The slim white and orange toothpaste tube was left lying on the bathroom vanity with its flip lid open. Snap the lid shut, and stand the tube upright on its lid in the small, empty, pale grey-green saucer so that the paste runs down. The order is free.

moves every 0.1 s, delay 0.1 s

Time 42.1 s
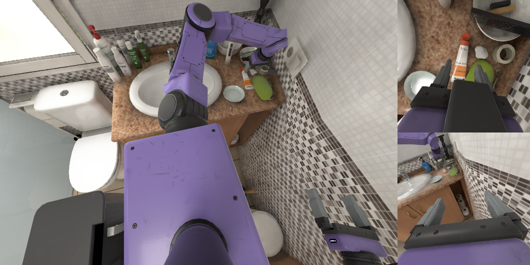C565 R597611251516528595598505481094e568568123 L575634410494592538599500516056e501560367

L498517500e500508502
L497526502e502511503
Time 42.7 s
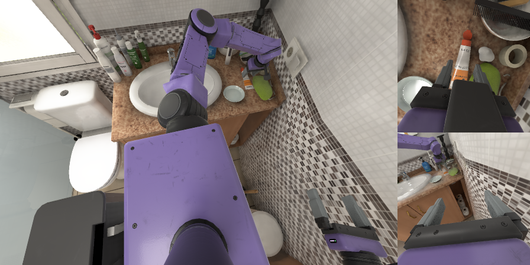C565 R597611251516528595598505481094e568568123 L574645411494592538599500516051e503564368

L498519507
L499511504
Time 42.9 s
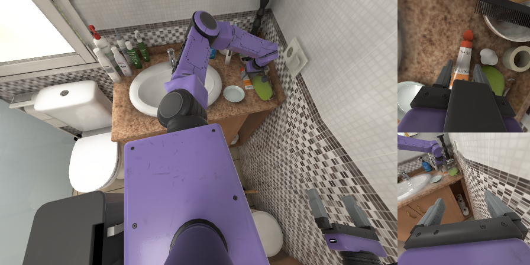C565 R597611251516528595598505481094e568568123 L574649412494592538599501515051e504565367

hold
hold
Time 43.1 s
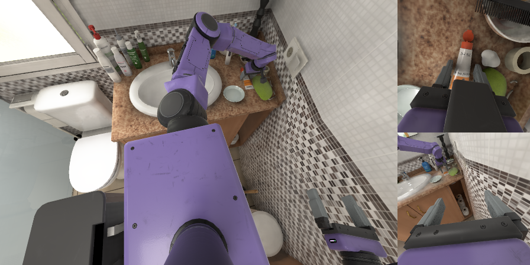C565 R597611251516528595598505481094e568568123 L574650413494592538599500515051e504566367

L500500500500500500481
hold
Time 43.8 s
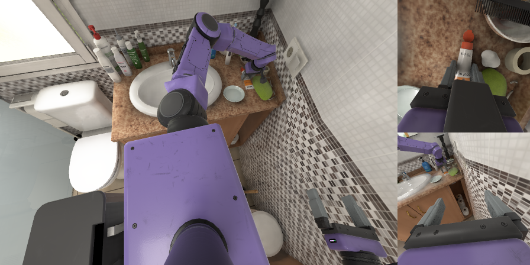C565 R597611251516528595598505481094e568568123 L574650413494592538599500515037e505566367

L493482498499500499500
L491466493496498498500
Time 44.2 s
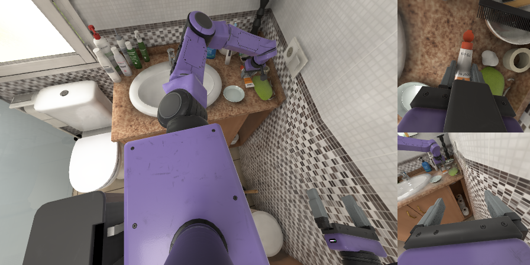C565 R597611251516528595598505481094e568568123 L572642412495594534599499517037e498565368

L493463478482491491500
L493472474480490490500
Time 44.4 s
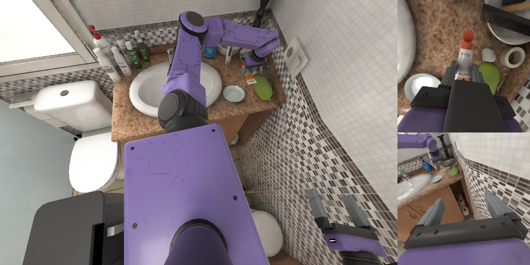C565 R597611251516528595598505481094e568568123 L571637409497596529598497520037e496565369

L492478472479490490500
L490482468478490490500
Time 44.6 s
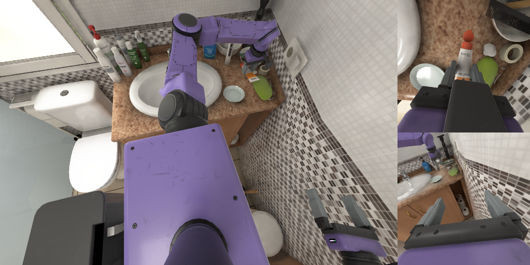C565 R597611251516528595598505481094e568568123 L569632404503599515596493527037e489567369

L488484466478490490500
L486487465477490490500
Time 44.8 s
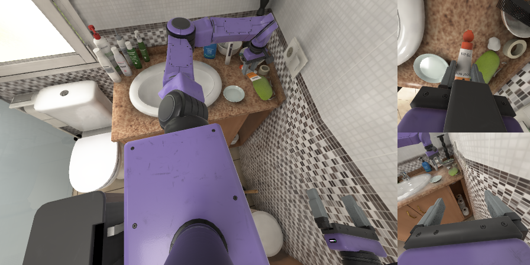C565 R597611251516528595598505481094e568568123 L567629399508600504594491533037e484571369

L484489465478490490500
L483491465477490489500
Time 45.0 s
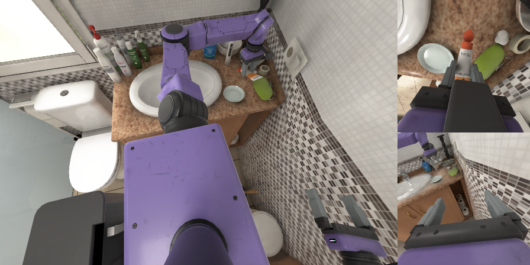C565 R597611251516528595598505481094e568568123 L565628394513599493592491539037e479575368

L483492466478490489500e467531490
L483494468478490489500e468530489
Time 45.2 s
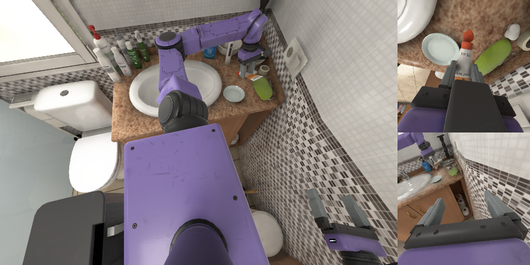C565 R597612251516528595598505481094e568568123 L562626389520596482589490545037e474581366

L483495470478490490500
L483498474478489490500
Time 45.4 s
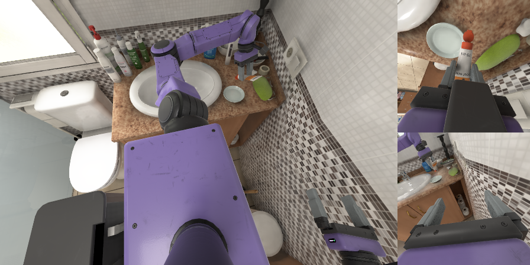C565 R597612251516528595598505481094e568569123 L560626384526592472585491551037e469585364

L485499478478489490500
L486502483478490489500
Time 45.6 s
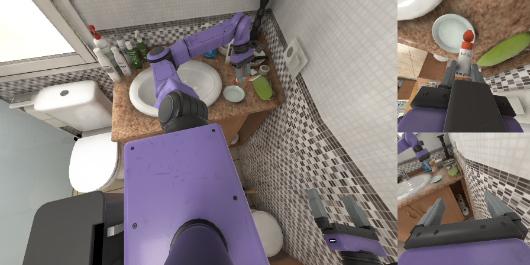C565 R597611251516528595598505481094e568569123 L558625381532588466583492556037e467587363

L488504488478490489500
L491505494480491490500
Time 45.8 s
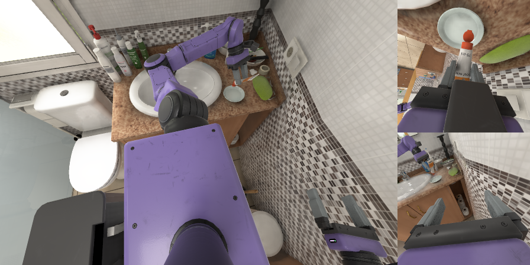C565 R597611251516528595598505481094e568568123 L555626378541580455578495562037e462595359

L494506498482492492500
L497504501488495495500
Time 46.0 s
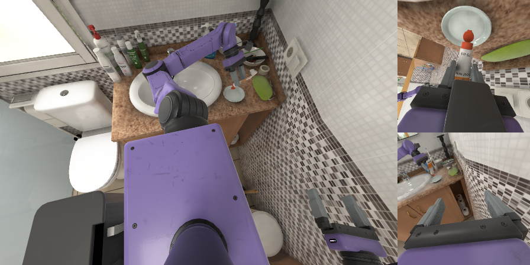C565 R597611251516528595598505481094e568568123 L554627377547573449575498566037e461598357

hold
L500501500
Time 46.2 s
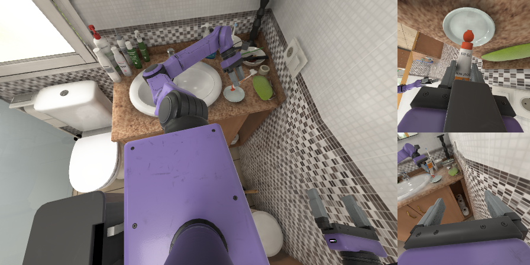C565 R597611251516528595598505481094e568568122 L554627377549569447573500568037e460600356

hold
hold
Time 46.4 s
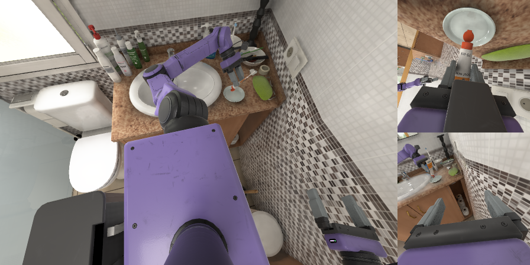C565 R597611251516528595598505481094e568568123 L554627377549569446573501568037e460600356

hold
L499507499497501496500
L499513498494502492500
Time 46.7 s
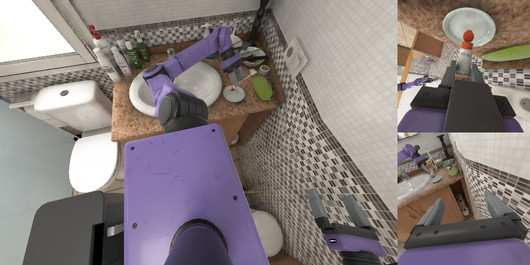C565 R597611251516528595598505481094e568568123 L554627377549569446573500568037e460600356

L499515499489502488500
L499511500486501486500e502512495
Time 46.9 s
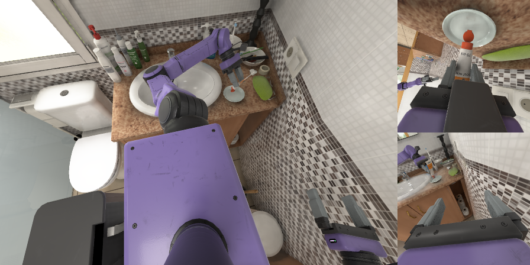C565 R597611251516528595598505481094e568568123 L553630377552564443574500567037e460602355

L498508502484501485500
L497506503484500484500
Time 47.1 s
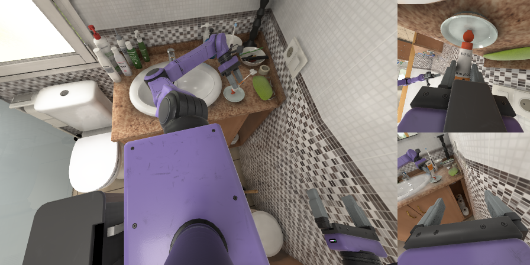C565 R597611251516528595598505481094e568568122 L553631377556555438575499566037e461604354

L496507504484500484500
L496508504484499485500
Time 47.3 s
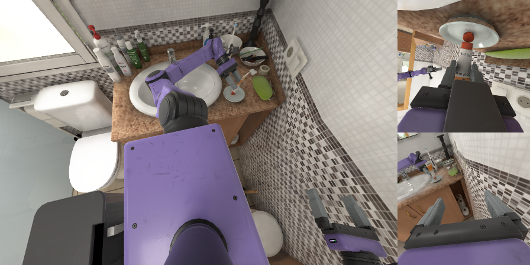C565 R597611251516528595598505481094e568568123 L553632378560545433575499566037e462606354

L496508503488500489500
L498508502
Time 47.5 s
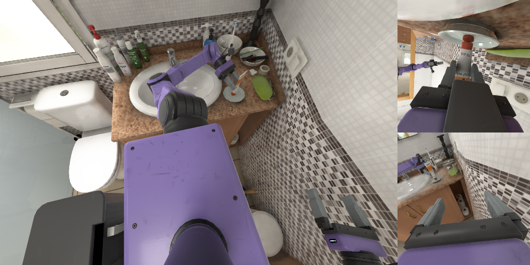C565 R597611251516528595598505481094e568568123 L552633378563536431575498567037e463607353

hold
L500504500
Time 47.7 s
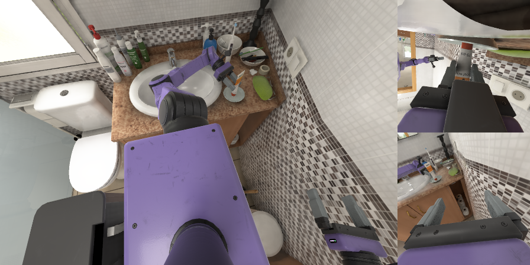C565 R597611251516528595598505481094e568568122 L552634379564528429575498567037e464609353

hold
hold
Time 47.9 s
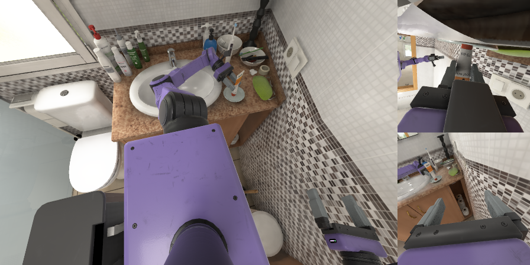C564 R597611251516528595598505481094e568568123 L552635379564528429575498566037e464609354

hold
L500504500501500501529
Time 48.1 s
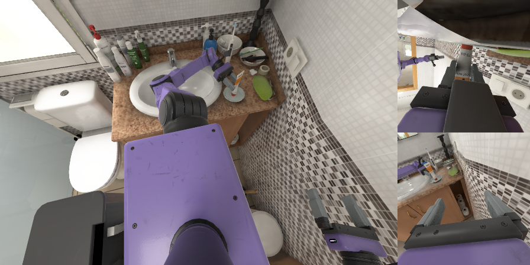C564 R597611251516528595598505481094e568568123 L552635379564527428575498566037e465609353

hold
hold
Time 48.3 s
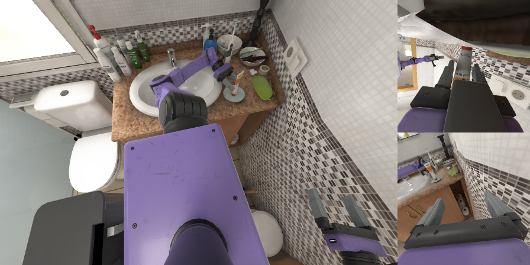C565 R597611251516528595598505481094e568568123 L552635379564528429575498566066e464609353

hold
L495497504
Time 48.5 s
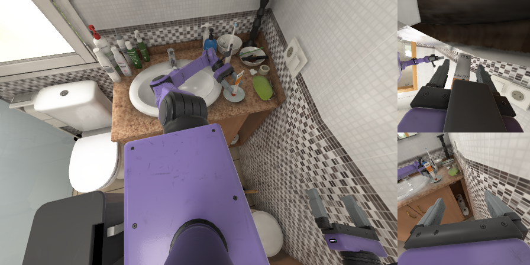C565 R597611251516528595598505481094e568568122 L552636379564528429575498566066e464609353

L488493512
L478487524e498482510
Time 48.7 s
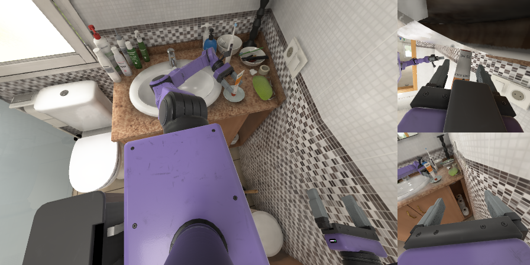C565 R597611251516528595598505481094e568568123 L551635380564528429575498567066e464608354

L470478534e499474514
L467470536e500470516
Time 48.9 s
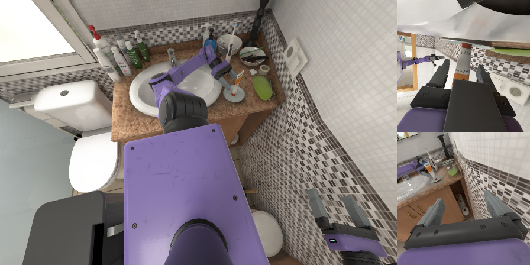C565 R597611251516528595598505481094e568568123 L546632385564529429575498567066e464605355

L470465532e500471514
L479468523
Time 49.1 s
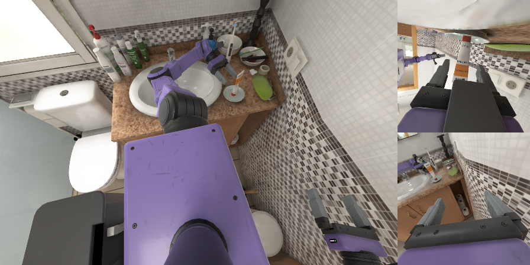C565 R597611251516528595598505481094e568568122 L541627390564529429574498567066e464600357

L488479513
L495489506
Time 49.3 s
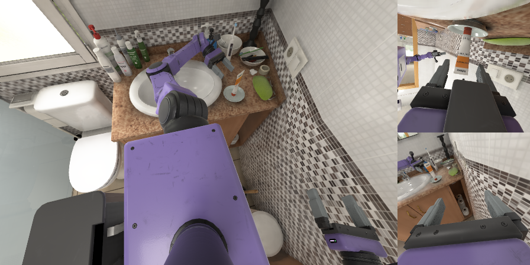C565 R597611251516528595598505481094e568568123 L539623393564529429575498567066e464597359

hold
hold
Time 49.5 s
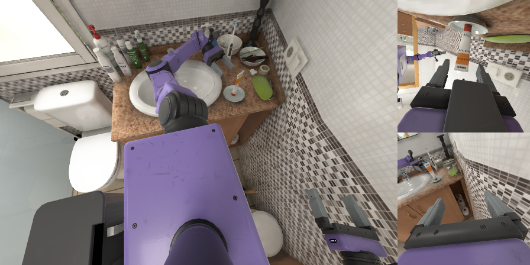C565 R597611251516528595598505481094e568568123 L538622394564529429575498567066e464597359

hold
hold
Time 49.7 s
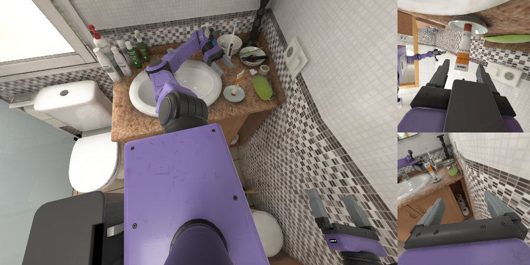C565 R597611251516528595598505481094e568568122 L538622394564528429575498567066e464597359

hold
hold
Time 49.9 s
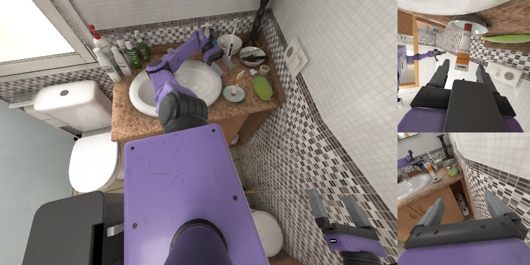C565 R597611251516528595598505481094e568568123 L538622394564528429575498566066e464597359

hold
hold
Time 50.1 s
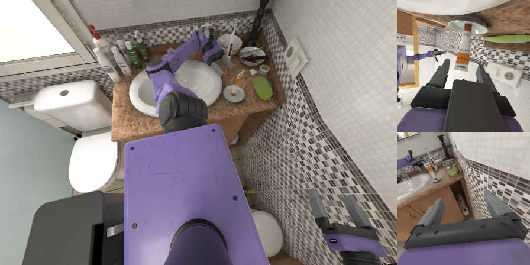C565 R597611251516528595598505481094e568568123 L538622394564528429575498566066e464597359

hold
hold
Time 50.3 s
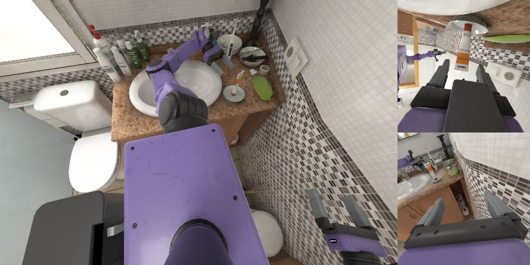C565 R597611251516528595598505481094e568568123 L538622394564528429575498566066e464597359

done
